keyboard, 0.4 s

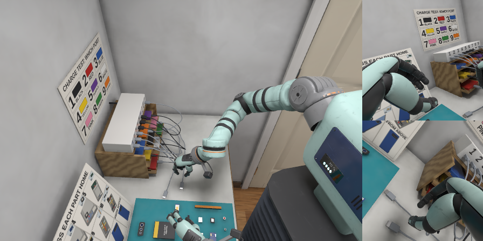R 5 766 470, -5 100 -3, -97 -4 24, 10, tips 13 24 104, 13 55 105, 5 37 62. L 5 667 264, -16 69 70, 84 47 -26, 26, tips 13 -20 104, 18 -58 105, 4 -58 105. Base. Camera 875, 0 71 70, 100 0 0

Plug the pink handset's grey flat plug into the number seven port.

R> f53 w6 i2 q4 l2
